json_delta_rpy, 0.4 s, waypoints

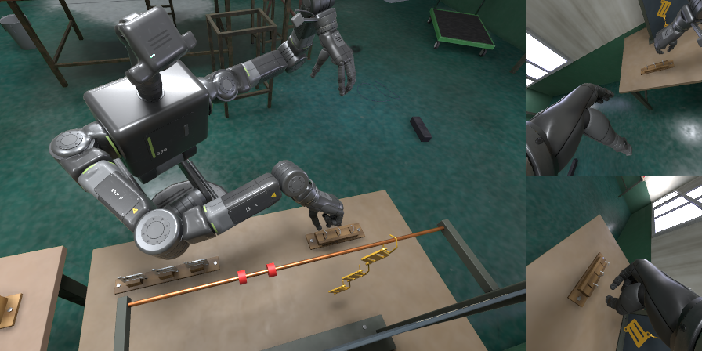R 609 173 114, 33 -15 -93, 46 89 2, 5, tips 15 32 124, 16 61 125, 6 44 74, -10 40 66, -21 39 59. L 349 444 328, 0 0 -100, -100 0 0, 96, tips 15 12 123, 21 -106 124, 4 -106 125, -13 -107 122, -28 -104 102. Base. Camera 712 -201 778, -42 44 -80, 69 72 4

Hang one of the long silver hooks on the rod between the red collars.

{"right": {"position": {"x": 13.9, "y": 21.2, "z": -30.9}, "rotation": {"roll": -0.6, "pitch": 1.7, "yaw": -1.6}, "thumb": {"thumb_x": -0.1, "thumb_y": -0.4, "thumb_z": 0.3}, "index": {"index_x": -0.1, "index_y": 0.3, "index_z": 0.0}, "middle": {"middle_x": 0.0, "middle_y": -0.2, "middle_z": 0.4}, "ring": {"ring_x": 0.0, "ring_y": -0.1, "ring_z": 0.0}, "little": {"little_x": 0.3, "little_y": 0.0, "little_z": -0.1}}, "left": {"position": {"x": 0.0, "y": 0.0, "z": 0.3}}, "base": {"forward": 0.0, "left": 0.3, "turn_left": 0.0}}
